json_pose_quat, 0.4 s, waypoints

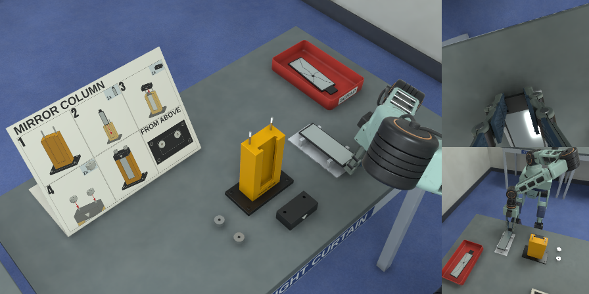R 495 -65 46, 23 -1 -97, 5 100 0, 29. Base. Camera 85 799 1128, 48 -45 -75, -69 -73 0
{"arm": {"position": [0.495, -0.065, 0.046], "rotation": [0.115, 0.023, 0.993, -0.003], "gripper": 0.029}, "base": [0.000, 0.000, 0.000]}

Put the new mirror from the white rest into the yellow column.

{"arm": {"position": [0.495, -0.064, 0.047], "gripper": 0.000}}
